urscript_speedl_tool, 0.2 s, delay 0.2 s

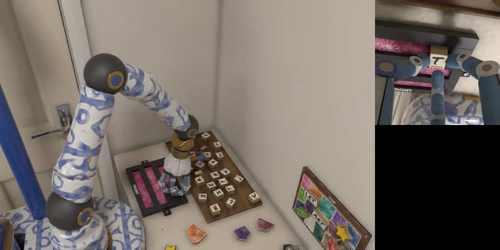R -60 897 799, -20 98 -10, 1 -10 -100, 19, tips 0 -19 146, 17 10 146, -11 7 144. Camera 934, -1 62 79, 100 1 0

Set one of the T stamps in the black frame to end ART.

speedl(in_tool([0.001, -0.002, 0.004, 0.00, 0.00, 0.00]), a=5)
rq_move(218)
set_thumb([0.000, -0.016, 0.003])
set_index([0.014, 0.016, 0.004])
set_middle([0.000, 0.000, 0.000])
